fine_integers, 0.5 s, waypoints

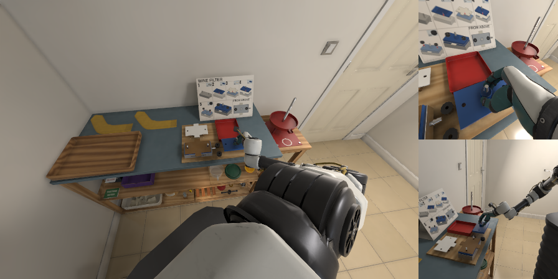R 349 -532 880, 52 12 -85, 22 -98 0, 24, tips 15 27 124, 24 66 126, 6 67 125, -10 43 56, -22 42 50. Base. Head -41 50. Camera 48 -57 1539, 49 -42 -77, -65 -76 0
34889,-53199,88035,-29449,-3303,-8444,2408,1525,2746,12392,2420,6643,12551,636,6664,12482,-1036,4302,5580,-2189,4202,5046,0,0,0,-7106,8679

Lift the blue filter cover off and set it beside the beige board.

34792,-53262,85566,-29571,-3036,-8280,911,1928,5707,11215,2179,5076,12063,550,5338,11917,-1049,4328,5546,-2134,4170,5113,-14,-5,-5,-7104,8679
